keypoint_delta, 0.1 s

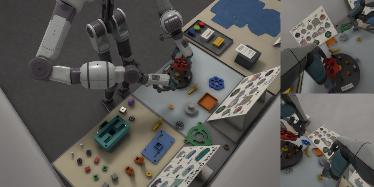R 199 1277 877, 50 87 -6, 86 -50 -11, 17, tips 24 32 133, 26 84 135, 9 55 93. L 286 1292 1092, 0 100 0, -77 0 64, 65, tips 22 1 153, 21 -115 155, 9 -55 79. Base. Camera 2249, 2 83 56, 100 -3 0

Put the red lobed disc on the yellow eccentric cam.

R500500500496502501504498500t500500500i499500501m500500500 L485517476513500491486500507t500491501i501509501m500500500 B500500500
